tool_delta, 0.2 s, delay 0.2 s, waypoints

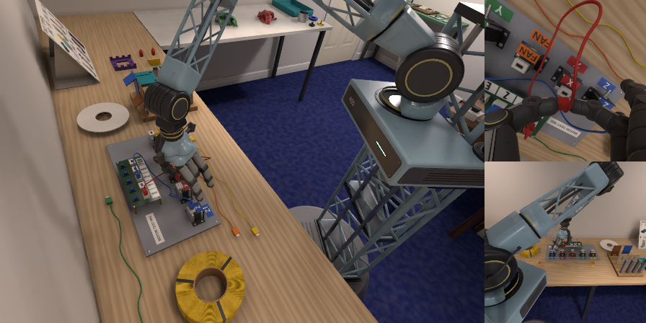R -119 657 541, 5 100 0, 89 -5 -46, 13, tips 0 -21 157, 30 95 176, 0 15 160, -30 95 176. Base. Camera 762, 9 72 69, 99 -12 0

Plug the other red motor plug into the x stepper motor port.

R497504508498500555487t500506498i500500500m500490495r500501500 B500500500
